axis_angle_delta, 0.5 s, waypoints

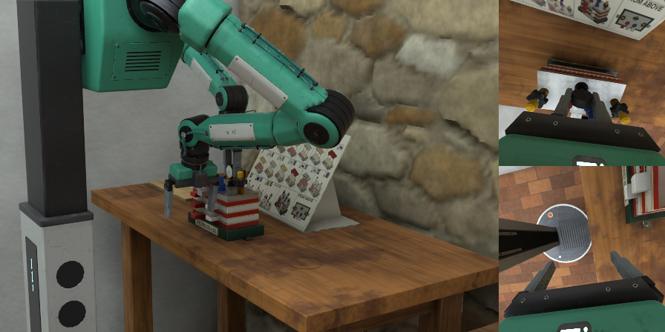R 198 -66 946, -1 19 -98, 100 0 -1, 110. L 423 108 984, 0 0 -100, 0 -100 0, 38. Base. Camera -639 -1700 1457, 51 83 -21, 85 -53 0

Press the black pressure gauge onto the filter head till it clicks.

right position: 0.0 0.0 0.0; gripper: 11.0
left position: 0.0 0.0 -1.8; rotation: -0.70 0.72 0.02 0.1; gripper: 2.9
base: 0.0 0.0 0.0
